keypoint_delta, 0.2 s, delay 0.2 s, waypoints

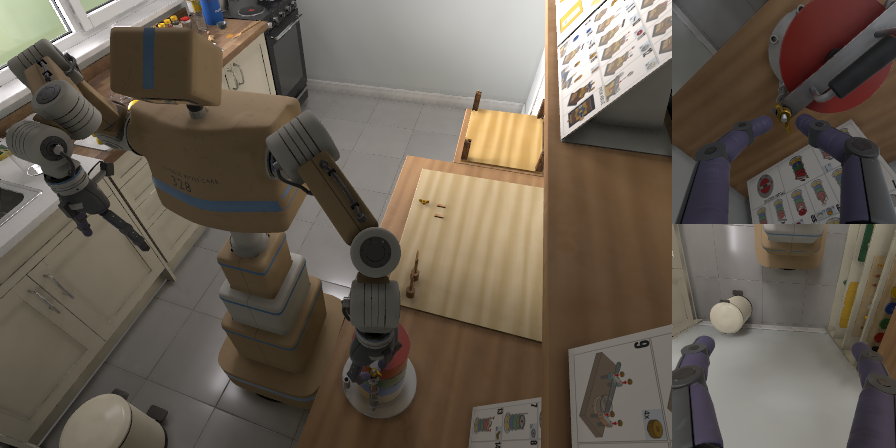R -498 564 502, 0 100 0, 95 0 -32, 126, tips 0 -74 146, 0 74 147. L 22 706 272, 0 100 -1, 82 0 57, 21, tips 0 19 146, 0 -19 147. Base. Camera 957, -5 74 67, 100 7 0

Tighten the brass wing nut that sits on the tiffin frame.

R500500501499500499499499499 L500512500504500502496500498t500500500i500500500 B500500500
